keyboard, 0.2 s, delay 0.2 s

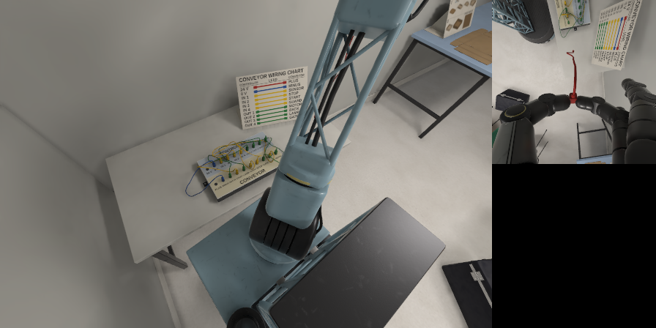R 432 282 779, -3 100 2, -30 -2 95, 7, tips 0 -18 157, 30 94 177, 0 13 160, -30 94 177. Base. Head -37 58. Camera 972, 0 85 53, 100 0 0

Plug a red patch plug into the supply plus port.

> x7
